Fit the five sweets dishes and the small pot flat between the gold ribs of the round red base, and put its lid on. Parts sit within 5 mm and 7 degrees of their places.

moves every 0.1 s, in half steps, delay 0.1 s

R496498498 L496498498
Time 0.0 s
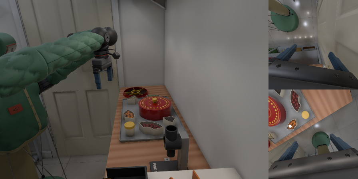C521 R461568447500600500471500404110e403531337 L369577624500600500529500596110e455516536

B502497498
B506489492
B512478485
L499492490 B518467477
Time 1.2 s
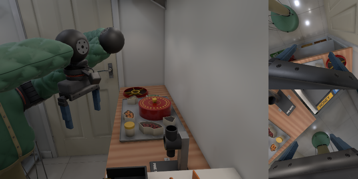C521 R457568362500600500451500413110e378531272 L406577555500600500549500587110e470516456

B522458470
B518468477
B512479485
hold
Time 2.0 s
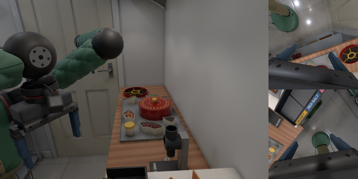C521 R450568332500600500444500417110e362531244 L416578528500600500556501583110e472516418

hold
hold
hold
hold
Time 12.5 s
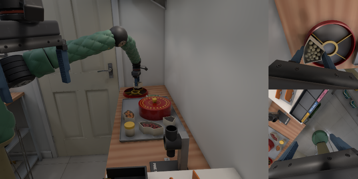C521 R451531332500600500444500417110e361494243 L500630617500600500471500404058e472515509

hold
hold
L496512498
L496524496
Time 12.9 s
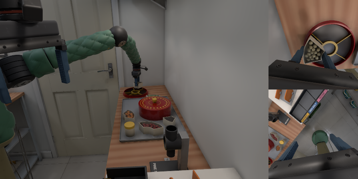C521 R450531331500600500444500417110e361494243 L500629617500600501471500404058e472515509

L496526496
L498518496
L498512498
L498508498
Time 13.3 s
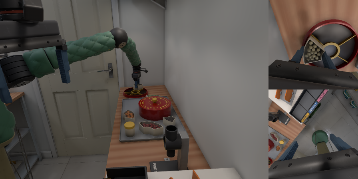C521 R450531331500600500444500417110e361494243 L500635617500600500471500404058e472517510

hold
hold
hold
L498500498498500500514
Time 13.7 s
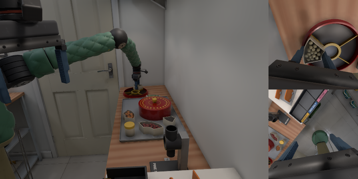C521 R450531331500600500444500417110e361494243 L500636617500600501471501404058e472518510

L498498498
hold
L496490500
L496478500
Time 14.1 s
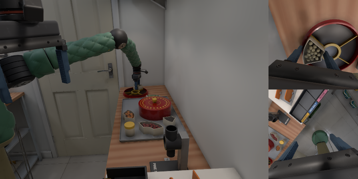C521 R451531331500600500444500417110e361494243 L500637617500600500471500404072e472518511

L496462496
L499434484
L501412466
L505414437500502500500
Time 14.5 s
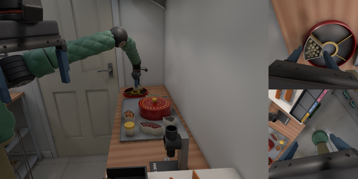C521 R450531331500600500444500417110e361494243 L500630616500600500471500404072e472514508

L506432411
L507460393500502500500
L508482387500502500500
L508496383500504500500e524476404
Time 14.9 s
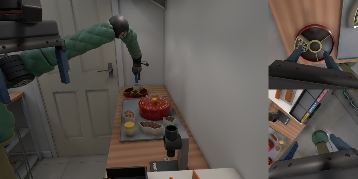C521 R450531331500600500444500417110e361494243 L502616599500600500470500405072e476500492

L508498383
L508496383
L510496381498502500500
L508496381498504500500
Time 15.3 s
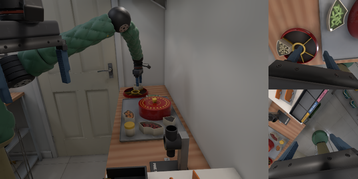C521 R451531331500600500444500417110e361494243 L504616576500600501469501405072e478492472

L508496381
L508496385500502500500
L510496383500502500500
L508496385500504502500
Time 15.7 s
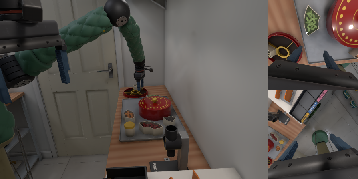C521 R450531331500600500444500417110e361493243 L507616551501600500467501406072e478486454

L510496383
L508496385498502500500
L508496383
L508496383500502500500
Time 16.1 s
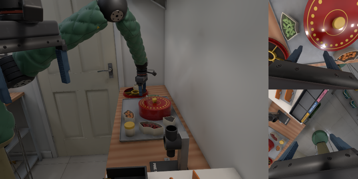C521 R450531331500600500444500417110e361493243 L509616528500600501465500406072e476481435

L510496381500504500500
L508496383
L510496381
L508496385500502500500
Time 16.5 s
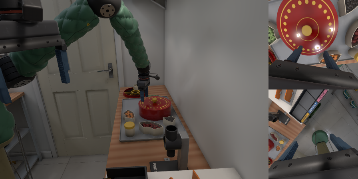C521 R450531331500600500444500417110e362493243 L511616503500600500463501407072e471478416

L508496385498504500500
L508496383
L508500383500502500500
L510512385500504500500
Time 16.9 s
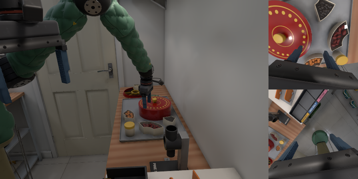C521 R450531331500600500444500417110e362493243 L513616480500600500462500408072e464477398

L509524391
L505530419
L503528446
L500516476
